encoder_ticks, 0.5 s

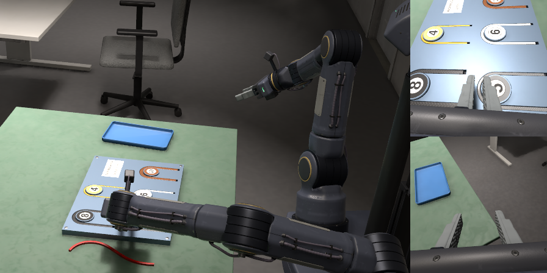R joints 78 -9 -11 114 71 43 75, 207 -629 166, 67 -47 -58, -58 -82 0, 50. L joints -5 70 31 52 1 57 90, 606 -137 38, -7 -76 -64, -97 20 -14, 12. Torso joints 386. Camera 659 1161 989, -16 -86 -48, -99 14 8
2940,1943,1925,3340,2856,2539,2901,50,1996,2847,2399,2635,2063,2694,3069,12,386

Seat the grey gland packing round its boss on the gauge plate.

2940,1943,1925,3340,2856,2539,2901,50,2021,2759,2399,2735,2085,2650,3114,12,386
